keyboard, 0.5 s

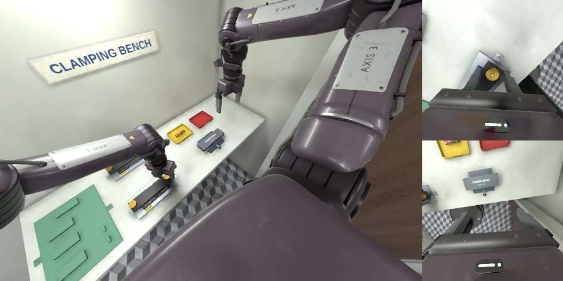R 78 384 512, 0 100 0, 74 0 67, 110. L -204 609 277, 0 100 -1, 97 0 -26, 50. Base. Camera 662, 0 78 62, 100 0 0

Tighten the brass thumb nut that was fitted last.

L> r31 s1
